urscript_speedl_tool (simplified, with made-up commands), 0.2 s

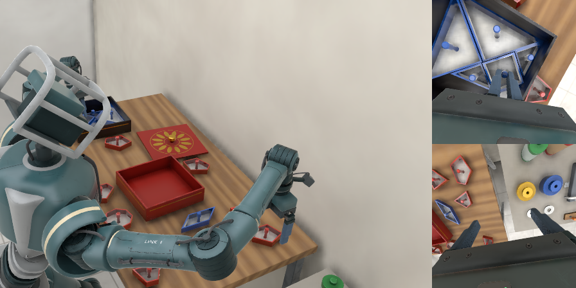R 220 862 955, 0 100 1, 53 1 -85, 110. L -452 1050 1741, 24 94 -25, -71 0 -71, 13. Base. Camera 1103, 5 55 84, 100 -9 0

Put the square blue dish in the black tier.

right: speedl(in_tool([0.000, 0.000, 0.000, 0.00, 0.00, 0.00]), a=5)
right: rq_move(0)
left: speedl(in_tool([-0.007, 0.000, 0.021, 0.00, 0.00, 0.00]), a=5)
left: rq_move(255)
set_base([0.000, 0.000, 0.00])
